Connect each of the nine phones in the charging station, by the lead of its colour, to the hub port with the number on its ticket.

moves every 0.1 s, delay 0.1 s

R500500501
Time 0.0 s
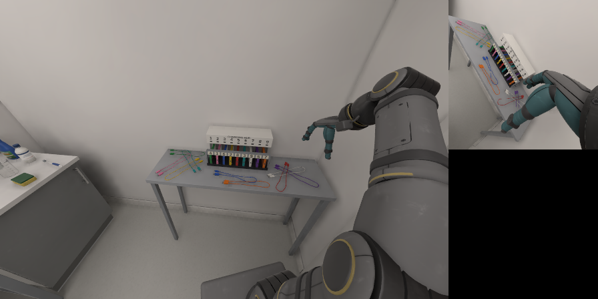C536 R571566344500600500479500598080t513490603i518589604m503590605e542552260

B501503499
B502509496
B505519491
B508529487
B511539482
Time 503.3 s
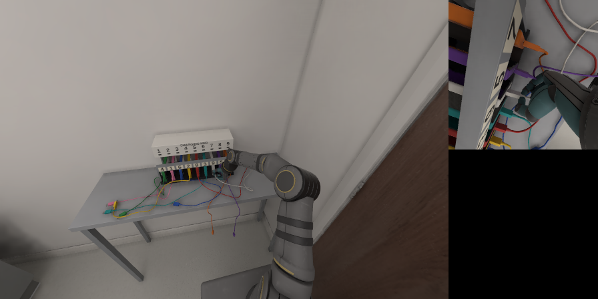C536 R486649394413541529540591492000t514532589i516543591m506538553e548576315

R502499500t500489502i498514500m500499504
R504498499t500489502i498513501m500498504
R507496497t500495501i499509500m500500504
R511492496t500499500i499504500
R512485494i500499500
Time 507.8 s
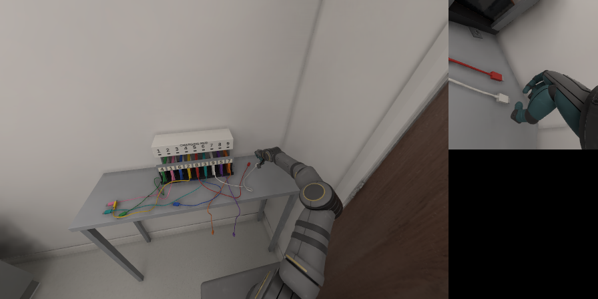C536 R555650427520593531451483585013t514521591i514557592m506537562e571596315

R494505502501468478500
R494508501501471480500
R496513501500480486500e500519505
R498517500500489492500
R500519500
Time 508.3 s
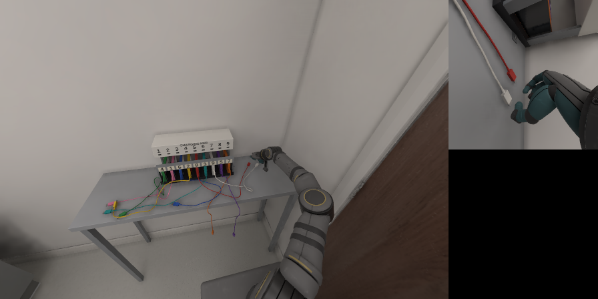C536 R553654428530586541421499561013t514521591i514557592m506537562e572605318

R500518500
R500515500
R500513500
R500510500
R500507500
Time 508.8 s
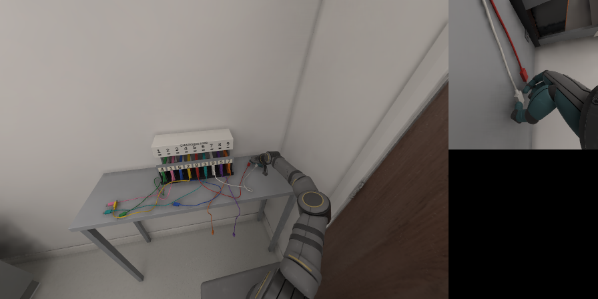C536 R553661428531586541420500560013t514521591i514557592m506537562e572608318

hold
hold
R498501499
R497501498t501500500
hold
R498502499
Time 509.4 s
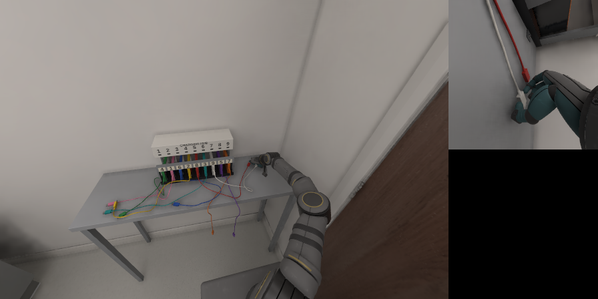C536 R552662428531586541420499560013t514522590i514557591m506537562e572607318

hold
R499502500
Ri500501500
Ri500501501
hold
Rt501503500i500498501
Rt501505500i501496500
Ri501495500
hold
Ri500495500
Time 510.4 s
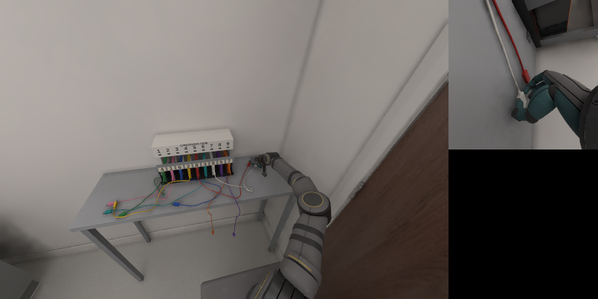C536 R552662428530586541420499560007t514525590i515554591m506537562e572607318

hold
Rt500499500i500499500
Rt501503498i501496498m500500498
Rt501508496i502492496m500500497
Rt501509496i502491496
Rt501509496i502490496m500500497
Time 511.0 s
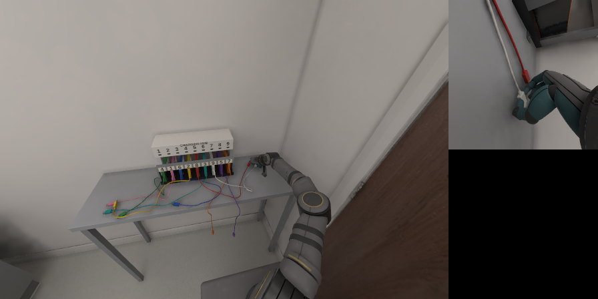C536 R552662428531586541420499560005t515527589i515552591m506537560e572607318

R501498499m500500497
R501494499i501490496
R500487498t501509496m500500497
R499481498t501506498i500493497
R498479497t500504499i500496498m500500498
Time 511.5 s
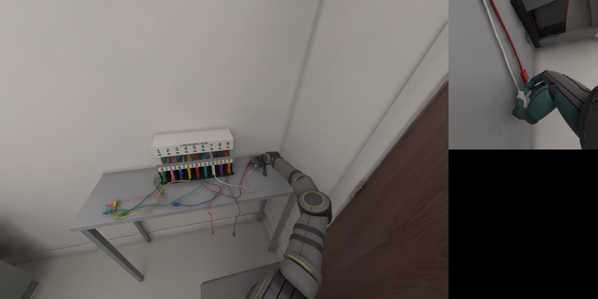C536 R552659427531586541420500560005t515526590i515551591m506537556e572605317

R498480497m500500498
R498487498m500500498
hold
hold
hold
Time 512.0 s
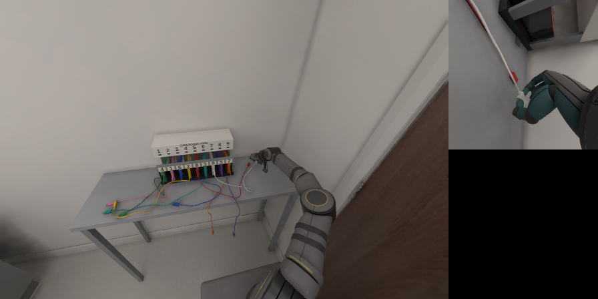C536 R552653426531586541420500560005t514526590i515551591m506537554e572602317

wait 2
R498495496500497500500t501505498i501495498m500501499
R494489491500495501500
R489478483500490501500t501506497i501494497
R484469477500487501500e515492484
R480463472500483501500
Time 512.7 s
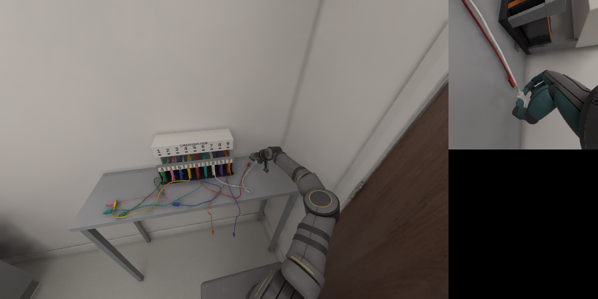C536 R549649423527586543416499554005t515526590i515551591m506538553e576600313

R475461470500481501500t501508497i502492496
R471461469500479501500t501509496i502491495
R467462470500478501500t501511496i502490495
R465464471499478501500t501512495i502488494
R463466473499478501500t501513494i502487493
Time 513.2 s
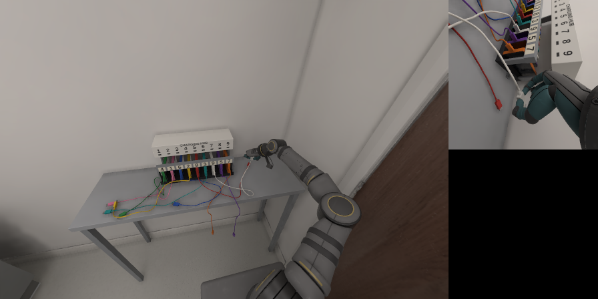C536 R537632410512586550404498527005t515527590i516551592m506538553e580596307

R461470475499478501500t501514493
R458474479500478501500i500487492
R457479486500479501500
R458484495500481501500t502512494i501488493e480505521
R464490505500485501500t503513493i503487492
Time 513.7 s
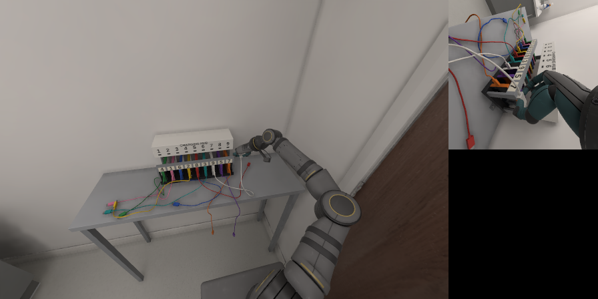C536 R518620401495586551400497494005t514527591i515551592m506538553e575595312

R471496513500489501500t502512494i502488493
R480499516500493500500t501508496i502492495
R488501514500496500500t500507497i501493496
R494501509t501508496i502492495
Rt500506497i501494497
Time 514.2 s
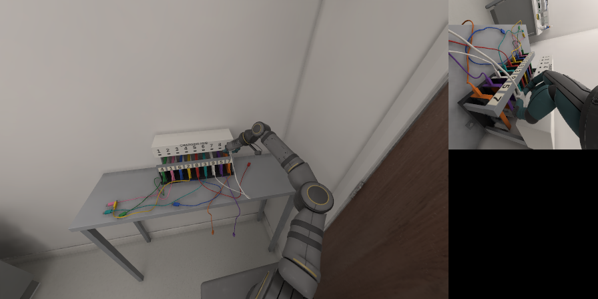C536 R508618405487586549402496480005t515526591i515551592m506538553e565597320

hold
hold
hold
hold
hold
